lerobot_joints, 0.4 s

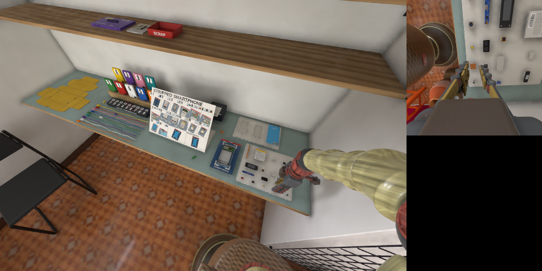R joints -5 -4 35 112 2 36 -95, 450 44 867, 1 2 -100, 99 15 1, 28. Torso joints 126. Camera 39 230 1610, 52 32 -79, 52 -86 0
{"j1.pos": -5.4, "j2.pos": -3.9, "j3.pos": 34.7, "j4.pos": 112.3, "j5.pos": 1.6, "j6.pos": 36.3, "j7.pos": -94.5, "grip.pos": 21, "t1.pos": 126.0}

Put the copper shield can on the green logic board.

{"j1.pos": -4.6, "j2.pos": -3.1, "j3.pos": 35.4, "j4.pos": 112.5, "j5.pos": 0.8, "j6.pos": 34.8, "j7.pos": -94.6, "grip.pos": 21, "t1.pos": 129.8}
